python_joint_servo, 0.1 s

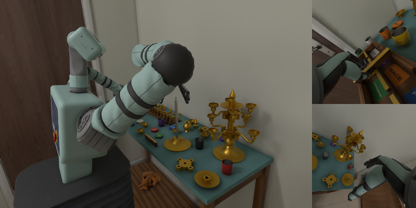R joints -35 139 87 130 144 -124 155, 359 -194 335, 0 -1 -100, 82 -57 1, 81, tips 13 -10 103, 18 89 104, 3 90 105. L joints 97 97 -124 91 77 -74 143, 429 656 65, 4 15 -99, -1 -99 -15, 4, tips 12 -32 105, 17 -48 106, 4 -49 105. Torso joints 206. Base. Camera -63 -774 580, 48 81 -33, 85 -53 -6
right.servo_j([-0.614, 2.424, 1.523, 2.260, 2.519, -2.169, 2.707])
right.gripper.move(0.081)
right.move_thumb(0.013, -0.010, 0.103)
right.move_index(0.018, 0.089, 0.104)
right.move_middle(0.003, 0.090, 0.105)
left.servo_j([1.685, 1.686, -2.163, 1.589, 1.346, -1.289, 2.503])
left.gripper.move(0.004)
left.move_thumb(0.012, -0.032, 0.105)
left.move_index(0.017, -0.048, 0.106)
left.move_middle(0.004, -0.049, 0.105)
torso.move(0.206)
base.move(0.000, 0.000, 0.000)

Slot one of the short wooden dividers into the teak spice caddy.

right.servo_j([-0.615, 2.423, 1.523, 2.260, 2.518, -2.169, 2.705])
left.servo_j([1.670, 1.697, -2.144, 1.524, 1.452, -1.192, 2.342])
left.gripper.move(0.000)
left.move_thumb(0.014, -0.045, 0.100)
left.move_index(0.017, -0.037, 0.102)
left.move_middle(0.004, -0.043, 0.103)
